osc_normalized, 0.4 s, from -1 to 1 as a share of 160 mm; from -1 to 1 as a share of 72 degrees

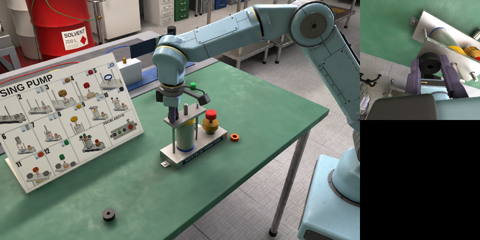R 594 206 181, 0 0 -100, 31 -95 0, 29. Base. Camera 241 816 693, 38 -71 -59, -88 -48 0

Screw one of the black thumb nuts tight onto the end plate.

[0.074, -0.013, -0.001, 0.000, 0.000, -0.671, 0.47, 0.000, 0.000, 0.000]
